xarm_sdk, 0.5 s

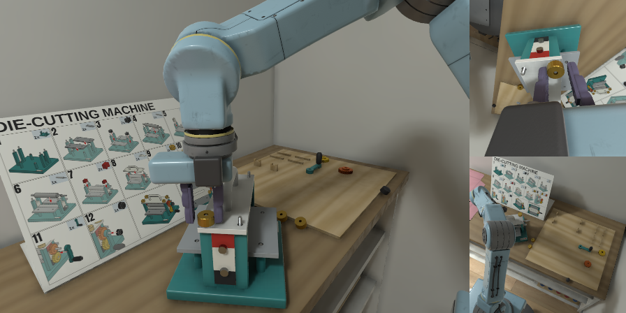R 471 240 144, -1 0 -100, 76 65 0, 28. Base. Camera 227 464 336, 64 -70 -32, -75 -66 -3
arm.set_servo_cartesian([470.6, 239.9, 143.7, -179.9, -0.5, 130.9])
arm.set_gripper_position(333)
base.move(0.0, 0.0, 0.0)

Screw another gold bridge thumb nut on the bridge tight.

arm.set_servo_cartesian([468.3, 251.9, 143.7, -179.7, -0.2, 70.5])
arm.set_gripper_position(208)
base.move(0.0, 0.2, 0.0)
